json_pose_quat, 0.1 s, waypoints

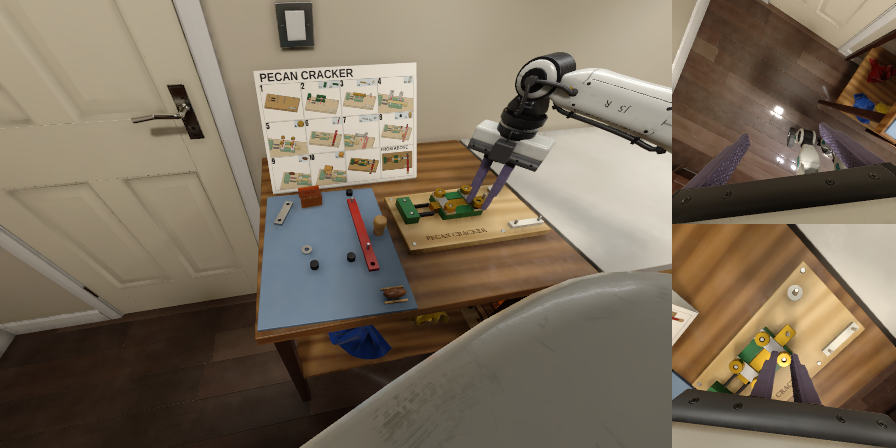R 367 -553 61, 0 0 -100, -96 -28 0, 24. L 347 349 190, 0 0 -100, 33 -94 0, 128. Base. Head -29 46. Camera 140 -40 445, 61 -34 -72, -49 -87 0
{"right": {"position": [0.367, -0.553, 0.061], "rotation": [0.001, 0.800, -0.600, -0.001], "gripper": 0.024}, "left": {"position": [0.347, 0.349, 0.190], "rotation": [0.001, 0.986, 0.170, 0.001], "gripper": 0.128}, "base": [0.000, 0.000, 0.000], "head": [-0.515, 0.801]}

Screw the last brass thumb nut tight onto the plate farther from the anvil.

{"right": {"rotation": [0.000, 0.469, -0.883, -0.002], "gripper": 0.010}, "left": {"position": [0.347, 0.350, 0.190], "rotation": [0.002, 0.986, 0.170, 0.002]}, "head": [-0.506, 0.800]}
